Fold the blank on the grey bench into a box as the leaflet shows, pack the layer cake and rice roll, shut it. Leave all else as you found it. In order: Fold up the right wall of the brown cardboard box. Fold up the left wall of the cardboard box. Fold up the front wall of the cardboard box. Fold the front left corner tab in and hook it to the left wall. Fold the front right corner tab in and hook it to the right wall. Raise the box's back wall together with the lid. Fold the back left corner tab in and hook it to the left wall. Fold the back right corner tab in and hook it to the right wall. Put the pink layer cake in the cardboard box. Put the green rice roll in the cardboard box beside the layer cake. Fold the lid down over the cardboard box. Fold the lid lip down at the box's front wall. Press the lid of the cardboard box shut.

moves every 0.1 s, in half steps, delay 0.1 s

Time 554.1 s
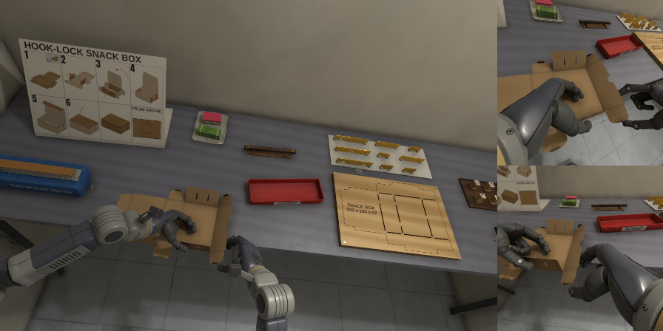C555 R515710320444582515529503596049t515514624i523579625m506579626r490540566l478539559e545721232 L488710329567566465481470407051t515486624i524421625m506420625r490460566l479461560e381686287

R467484515486524495500
R463492509493530496500i501501501
R465498507501532498500
R474500503506528499500
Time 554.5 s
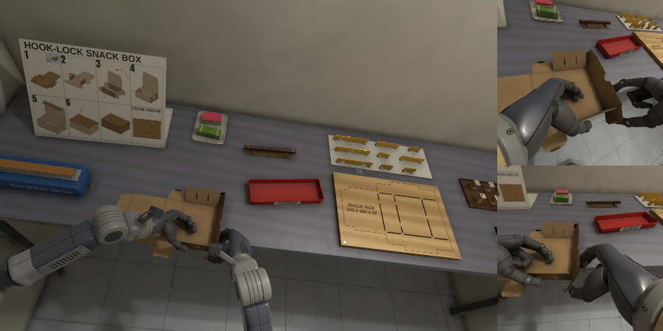C555 R508708323451585519547508588050t514514624i524579626m506579626r490540566l478539559e544718240 L488710329567566465481469407051t515486624i524421625m506420625r490460566l479461560e381686287

R485502500504518499500t501501500i501500500
R492502502500512500500
R493502504500512500500
R493500506500512500500
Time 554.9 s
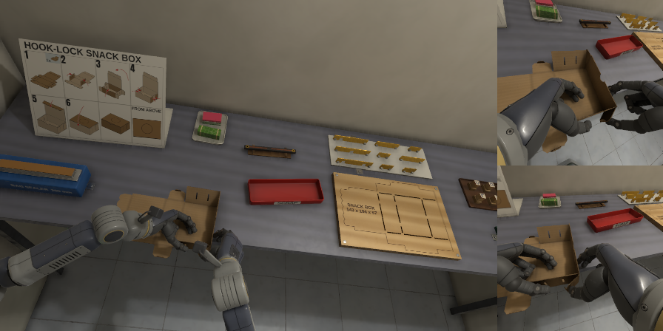C555 R505708324455585527559506580050t514514624i524579626m506579626r490540566l478539559e542719242 L488710329566566465481469407050t515486624i524421625m506420625r490460566l479461560e381686287

R495500505500510500500e500494508
R496502507500508500500t502500500e502494508
R498502509
R498502509500502500500i500500499 L501510496
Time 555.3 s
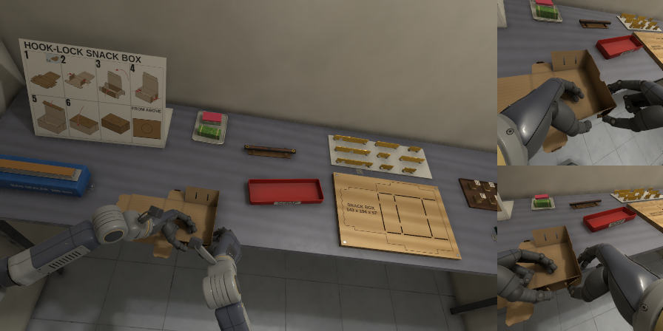C555 R505708326457585531566505575050t515514624i524579626m506579626r490540566l478539559e542718244 L488710329567566465481470407050t515486624i524421625m506420625r490460566l479461560e381686287

R500502506
hold
Rt501501500
R501504496 Lm499491502
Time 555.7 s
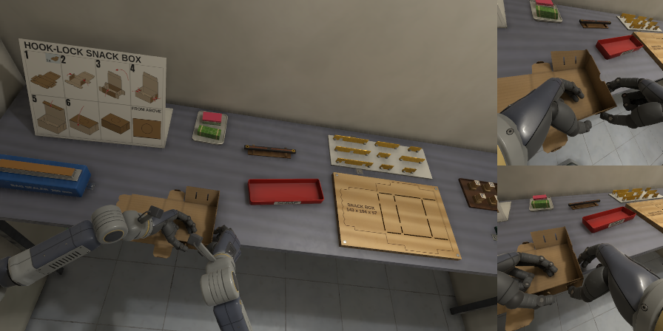C555 R505708327458585531566505575050t515514624i524579625m506579626r490540566l478539559e542718244 L488710329567566465481469407051t515486624i524421625m506420625r490460566l479461560e381686287

R502502485i501501501
R507500480t500501500
R516498481t499500500i500500501
R515500488i499499500
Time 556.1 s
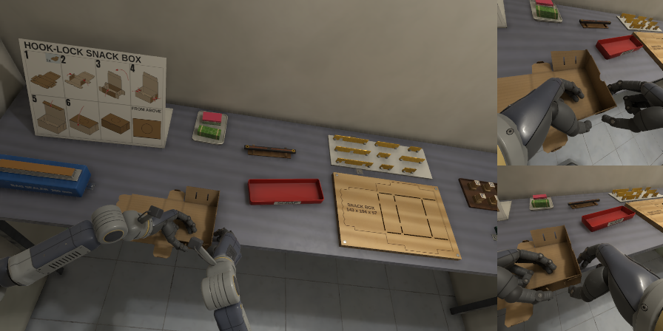C555 R506708324457585531566505575050t516515624i525580626m506579626r490540566l478539559e542719241 L488710329567566465481469407051t515486624i524421625m506420625r490460566l479461560e381686287

R509500494
hold
hold
Lm498492502
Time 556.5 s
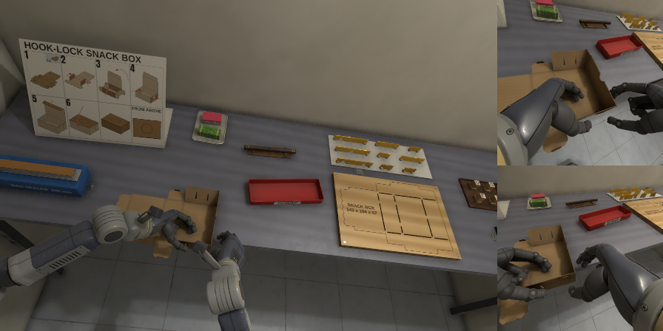C555 R507708323457585531566505575049t515515624i524579626m506579626r490540566l478539559e542720241 L488710329567566465481469407051t515486624i524421625m506420625r490460566l479461560e381686287

R498500500 L501496496
R495502505500502500500 L500468492
R494502510500504500500 L500450502500500502500e505466513
R492502508500504500500 L501452520505500503500m501504499e510462514
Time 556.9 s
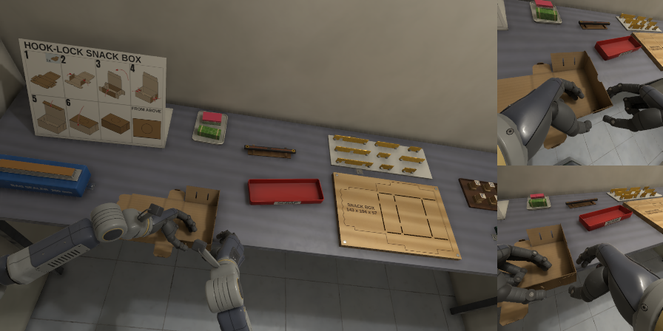C555 R507709324458585532567506574049t515515624i524579626m506579626r490540566l478539559e542719242 L488704329566566464481469407054t515486624i524421625m505413627r490460566l479461560e381682288

R492502508500504500500 L502468549511498501500m502507498e520472513
R492502508500504500500 L503486576517494502500m502507498e530482513
R494502508 L505496592519494503500e538484513
L506498596520494505500e544484511
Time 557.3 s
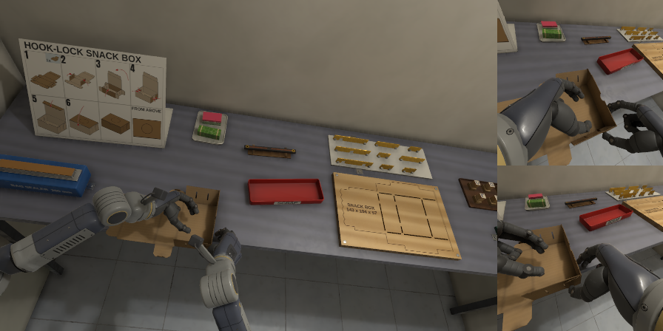C555 R505709326459585533569506572049t515515624i524579626m506579626r490540566l478539559e541719244 L489701345565571473484479404051t515486624i524421625m507420625r490460566l479461560e387677291

L505498594522494505500e546486509
L504500590521492503500e548486508
L501508570517494502500
L499526537511496503500
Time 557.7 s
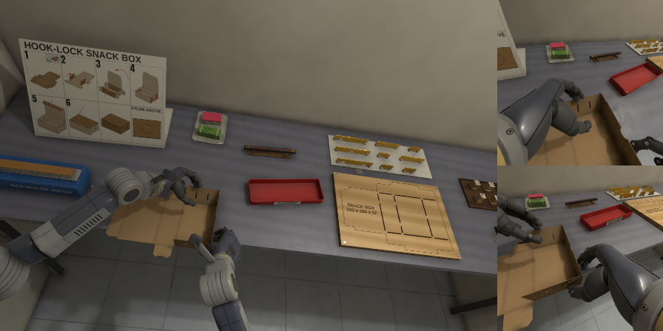C555 R505709326459585533569506572049t515515624i524579626m506579626r490540566l478539559e541719243 L490702365564576487489493401050t515486624i524421625m507420625r490460566l479461560e396674293

L499532502
L496524478
L494512469510498499500
L494504469524498498500
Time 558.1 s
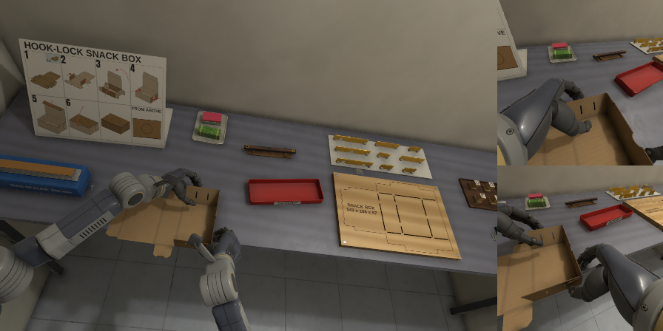C555 R505709326458585533569506572049t515514624i524579626m506579626r490540566l478539559e541719243 L490707362563577491490497401050t515486624i524421625m507420625r490460566l479461560e393678292

L494500470532500496500
L496502470534502495500
L497504472536500495500e468538481
L497508472536500497500e476546477
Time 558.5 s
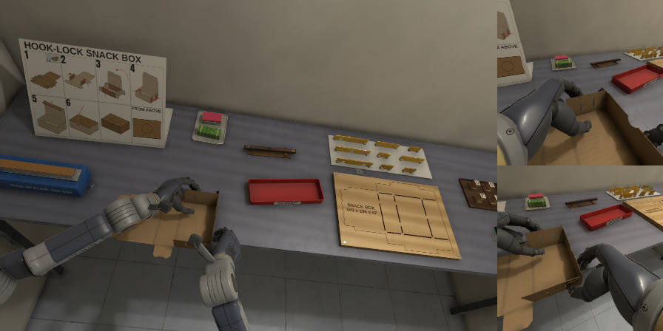C555 R505709326458585533569506572049t515514624i524579626m506579626r490540566l478539559e541719243 L489707357566575511490522403051t515486624i524421625m507420625r490460566l479461560e384685288

L498510478535500499500
L498512492531498500500
L500512500532496502500
L500514502532496504500
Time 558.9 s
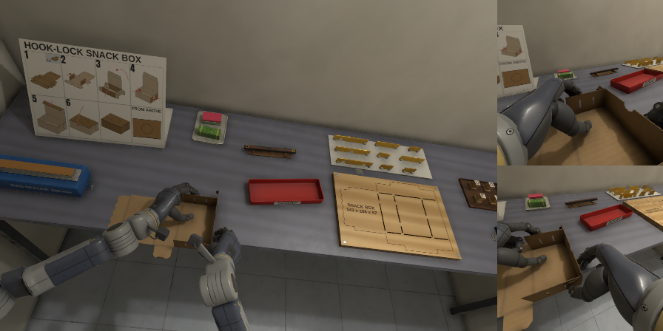C555 R505709326458585533569506572050t515514624i524579626m506579626r490540566l478539559e541719243 L489710356565569532492548413050t516485624i524421625m507420625r490460566l479461560e384698282

R504496493 L499510502524496504500
R512494482 L497510503511498503500
R535496483 Lt496502500
R564498492 Lt495503500
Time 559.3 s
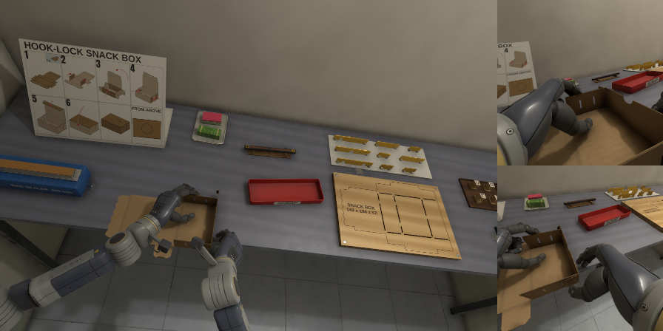C555 R509708324459585533569506572050t515514624i524579626m506579626r490540566l478539559e541720241 L489710356564567537491554417048t519483624i524421625m507420625r490460566l479461560e385704279

R568500507502494500500e525498475 Lt494504500
R545500522502482500500 Lt494505500
R521500532503472497500 Lt493506500
R507498537505466497500 Lt493506500
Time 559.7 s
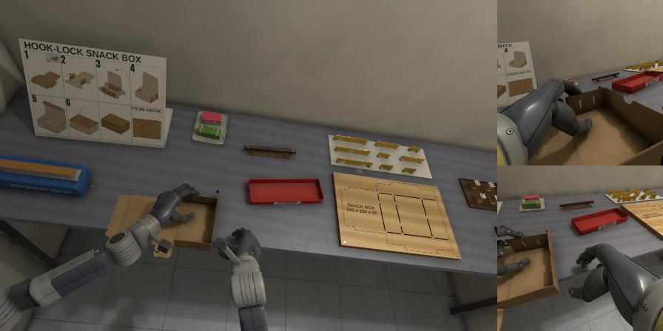C555 R519709328456585529559504580050t515514624i524579626m506579626r490540566l478539559e546718238 L489710356564567537491554416048t518483624i524421625m507420625r490460566l479461560e385704279

R504498538507464496500 Lt492506500
R502500539507464496500 Lt491507500
R500500539505464497500
R500498541505464497500 Lt491508500
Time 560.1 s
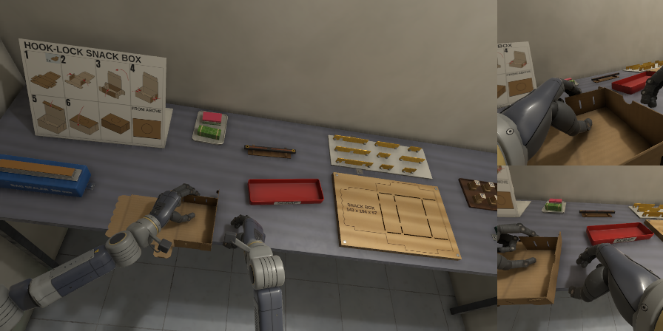C555 R520709337451585518532499595050t515514624i524579626m506579626r490540566l478539559e549714241 L489710356564567537492554416048t517483624i524421625m507420625r490460566l479461560e385704279

R500498541505464497500 Lt490508500
R502500539505464497500
R500500539507464496500 Lt490509500
R498500540507464494500 Lt490509500
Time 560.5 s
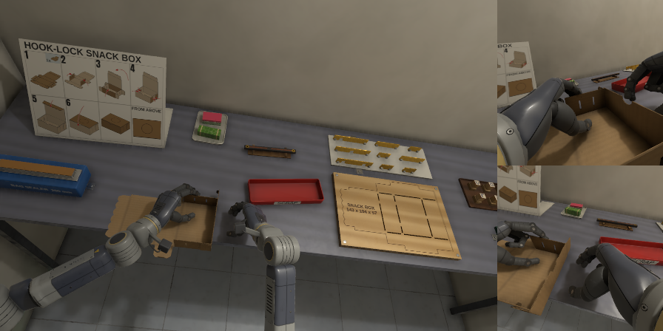C555 R520709345449586508508495600050t515514624i524579626m506579626r490540566l478539559e551707248 L489710356564567537492554416048t517484624i524421625m507420625r490460566l479461560e385704279

R498500540505464495500 Lt489510500
R496498540505464497500
R495500538505466497500 Lt489510499
R495500536505470497500 L495512503500498502500
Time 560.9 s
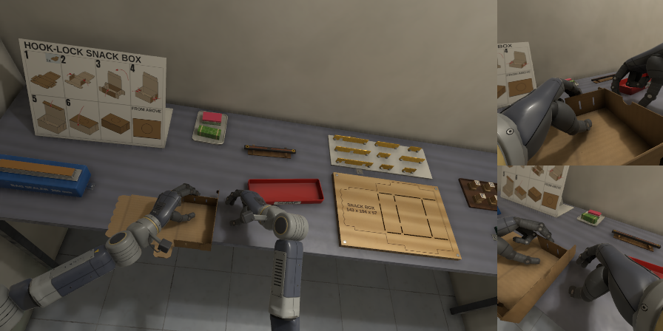C555 R519709354451587496477491597050t515514624i524579626m506579626r490540566l478539559e550698259 L489710356564567537492554417049t516484625i524421625m507420625r490460566l479461560e385704279

R495500528503476497500 Lt489511499
R496498517503484497500 Lt489511499
R498498509503492497500 Lt489512499
R499500502
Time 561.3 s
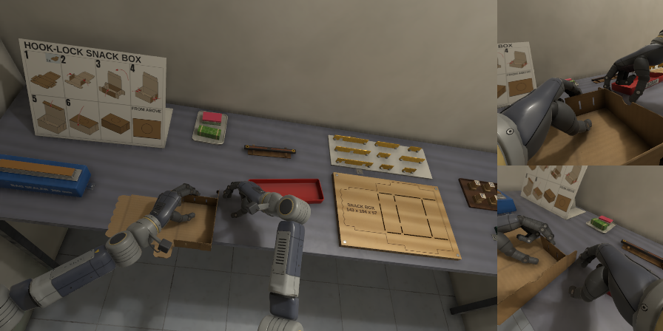C555 R519709358453588493467490594050t515514624i524579626m506579626r490540566l478539559e547692265 L489710356564567537492554417049t516484625i524421625m507420625r490460566l479461560e386704279

R498500499500500500500 Lt488512498
hold
Lt488513498
hold
Lt496503500i500502500m500502500
R488500503500498500500 L493512506497498503500t499496500i500504499m499504499r500499498l500500498
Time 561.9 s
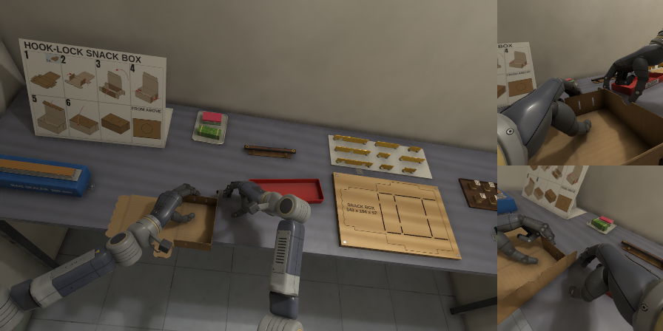C555 R519709358453588493467490594050t515514624i524579626m506579626r490540566l478539559e547692265 L490710356564567538492555417049t515485624i524421625m507420625r490460566l479461560e386704279

R477500506500496500500 L493512506495498503500t500490499i499506499m499506498r500500497
R472498505 L495510505497500503500t499492499m500504499l500500497
R474498503e497496505 L497504503t499496500i500505500m500504500r500500497
R472498497 Lt499500501r500500497l501500497
